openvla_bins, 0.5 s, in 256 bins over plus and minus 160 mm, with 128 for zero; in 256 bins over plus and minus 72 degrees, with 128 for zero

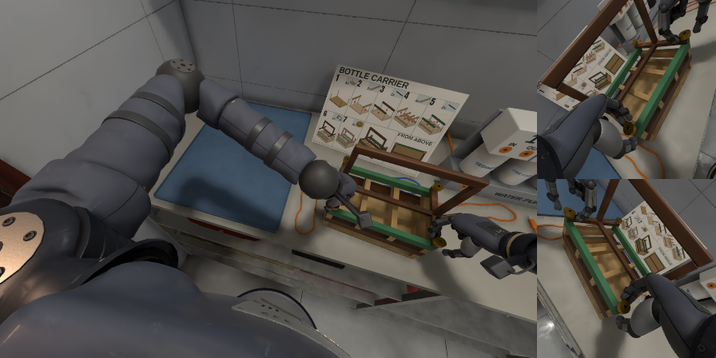R 428 157 510, 0 58 81, -11 -81 58, 30, tips 14 25 124, 24 69 125, 7 70 125, -10 40 66, -21 39 59. L 184 70 569, 0 57 82, -79 50 -35, 31, tips 15 -24 124, 24 -70 126, 6 -70 125, -10 -40 66, -22 -39 59. Base. Head 25 55. Camera 643, 0 -57 -82

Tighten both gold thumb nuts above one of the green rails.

128 128 128 128 88 72 82 129 127 128 128 128 128 128 128 128 128 128 128 128 128 128 128 128 128 128 88 71 82 128 128 128 128 128 128 128 128 128 128 128 128 128 128 128 128 128 128 128 128
